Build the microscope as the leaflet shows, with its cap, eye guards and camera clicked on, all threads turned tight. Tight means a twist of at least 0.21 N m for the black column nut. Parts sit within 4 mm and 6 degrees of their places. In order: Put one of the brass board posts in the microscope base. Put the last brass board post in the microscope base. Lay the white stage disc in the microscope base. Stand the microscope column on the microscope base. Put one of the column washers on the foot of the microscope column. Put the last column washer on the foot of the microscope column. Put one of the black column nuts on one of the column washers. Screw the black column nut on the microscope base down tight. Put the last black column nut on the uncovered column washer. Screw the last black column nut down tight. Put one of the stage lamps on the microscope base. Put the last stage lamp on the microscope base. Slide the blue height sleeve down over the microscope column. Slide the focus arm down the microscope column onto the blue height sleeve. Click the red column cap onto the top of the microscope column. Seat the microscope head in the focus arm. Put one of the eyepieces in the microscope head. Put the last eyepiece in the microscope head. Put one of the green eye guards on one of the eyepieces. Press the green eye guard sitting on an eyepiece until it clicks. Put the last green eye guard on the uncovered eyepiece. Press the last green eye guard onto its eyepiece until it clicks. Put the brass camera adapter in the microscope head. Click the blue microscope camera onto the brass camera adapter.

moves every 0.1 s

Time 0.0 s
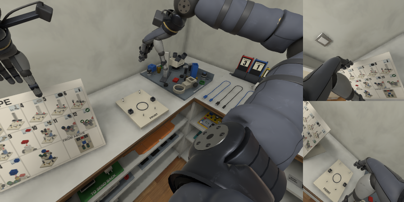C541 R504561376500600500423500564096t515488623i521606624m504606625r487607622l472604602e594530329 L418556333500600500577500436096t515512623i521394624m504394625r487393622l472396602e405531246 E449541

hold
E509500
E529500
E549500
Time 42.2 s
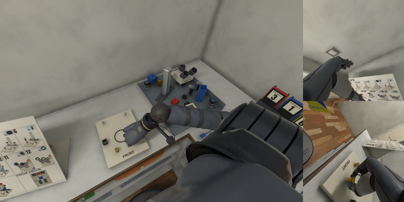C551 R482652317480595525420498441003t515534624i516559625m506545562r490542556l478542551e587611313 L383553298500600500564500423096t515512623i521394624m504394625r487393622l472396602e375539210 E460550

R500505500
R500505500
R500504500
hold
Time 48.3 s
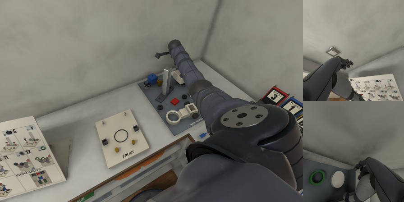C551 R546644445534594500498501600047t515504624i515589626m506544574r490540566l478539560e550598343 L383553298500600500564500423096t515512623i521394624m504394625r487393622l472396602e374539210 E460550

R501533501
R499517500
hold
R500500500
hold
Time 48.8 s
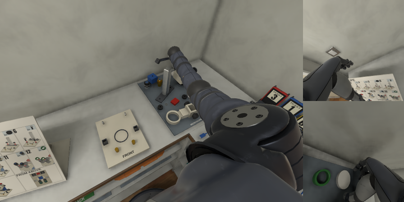C551 R546650445534594501498500600047t515504624i515589626m506544574r490540566l478539560e549599343 L383553298500600500564500423096t515512623i521394624m504394625r487393622l472396602e375539210 E460550

hold
Re507495502
Re512492504
Re513490504
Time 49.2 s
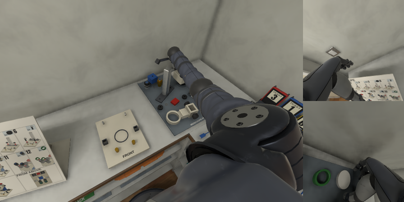C551 R546651445535594501498500600047t515504624i515589626m506544574r490540566l478539560e551597343 L384553298500600500564500423096t515512623i521394624m504394625r487393622l472396602e375539210 E460550

Re512490504
Re511489505
Re510489505
R500500500500500501500e509489505
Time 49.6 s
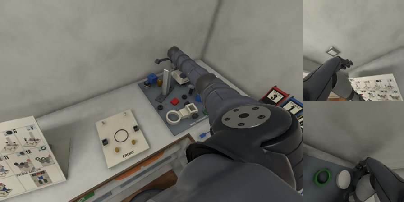C551 R546651445535594501498500600047t515504624i515589626m506544574r490540566l478539560e556593345 L383553298500600500564500423096t515512623i521394624m504394625r487393622l472396602e375539210 E460550

R500499500e508488505
Re507488505
Re506488505
Re505488505
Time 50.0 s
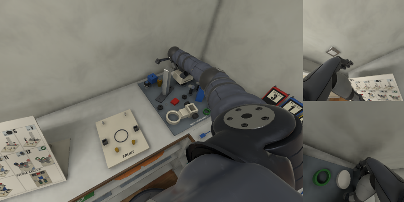C551 R546651445534594501498500600047t515504624i515589626m506544574r490540566l478539560e559588347 L383553298500600500564500423096t515512623i521394624m504394625r487393622l472396602e374539210 E460550

Re504487505
Re503487505
Re502488504
Re501489504
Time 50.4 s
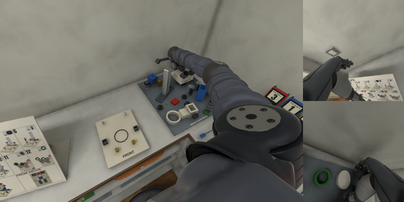C551 R546651445534594501498500600047t515504624i515589626m506544574r490540566l478539560e560583349 L384553298500600500564500423096t515512623i521394624m504394625r487393622l472396602e375539210 E460550

Re500488505
Re499487505
Re499488504
Re498489504
